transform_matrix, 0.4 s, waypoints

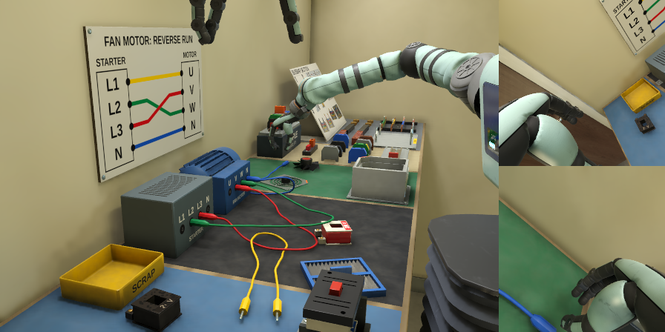R 527 -591 57, 0 0 -100, 93 -37 0, 22, tips 13 22 105, 20 57 105, 6 57 105. L 468 309 392, 0 0 -100, -100 0 0, 80, tips 13 6 104, 18 -86 105, 3 -86 105. Base. Camera 385 801 391, 16 -95 -27, -99 -17 -1
right matrix: 0.368 0.930 0.002 0.527 0.930 -0.368 0.004 -0.591 0.004 0.000 -1.000 0.057; gripper: 0.022; thumb: 0.013 0.022 0.105; index: 0.020 0.057 0.105; middle: 0.006 0.057 0.105
left matrix: -0.002 -1.000 0.000 0.468 -1.000 0.002 -0.001 0.309 0.001 0.000 -1.000 0.392; gripper: 0.080; thumb: 0.013 0.006 0.104; index: 0.018 -0.086 0.105; middle: 0.003 -0.086 0.105
base: 0.000 0.000 0.000

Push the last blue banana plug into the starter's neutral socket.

right matrix: 0.311 0.950 0.000 0.514 0.950 -0.311 0.003 -0.577 0.003 -0.001 -1.000 0.019; gripper: 0.011; thumb: 0.014 0.032 0.102; index: 0.020 0.054 0.104; middle: 0.005 0.052 0.104
left matrix: 0.000 -1.000 -0.001 0.468 -1.000 0.000 0.002 0.310 -0.002 0.001 -1.000 0.392; index: 0.018 -0.086 0.106
base: 0.000 0.000 -0.001
